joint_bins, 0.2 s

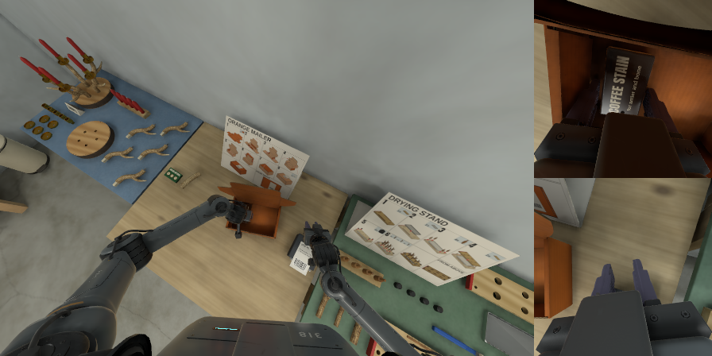R joints -24 31 -39 120 34 -55 17, 315 -186 119, 54 -1 -84, -1 -100 0, 30. L joints 23 30 -65 88 -51 -54 103, 360 127 21, 14 -2 -99, -14 -99 0, 65. Torso joints 593. Base. Camera 216 3 920, 36 2 -93, 6 -100 0

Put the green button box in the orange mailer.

128 128 128 128 128 128 128 81 128 132 139 150 93 119 157 196 128 128 128 128
